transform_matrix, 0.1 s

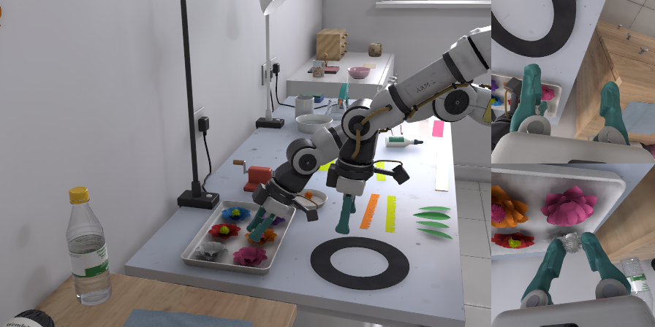R 656 107 825, 49 24 -84, -44 90 0, 19. L 456 162 913, 11 0 -99, 0 100 0, 72. Camera 340 1081 1386, 30 -88 -37, -95 -31 -3
right matrix: -0.755 -0.435 0.491 0.656 -0.364 0.900 0.239 0.107 -0.546 0.002 -0.838 0.825; gripper: 0.019
left matrix: -0.994 0.001 0.106 0.456 0.000 1.000 -0.003 0.162 -0.106 -0.003 -0.994 0.913; gripper: 0.072

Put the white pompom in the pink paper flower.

right matrix: -0.755 -0.435 0.491 0.659 -0.364 0.900 0.239 0.108 -0.546 0.002 -0.838 0.818; gripper: 0.014
left matrix: -0.994 0.001 0.106 0.456 0.001 1.000 -0.002 0.162 -0.106 -0.002 -0.994 0.913
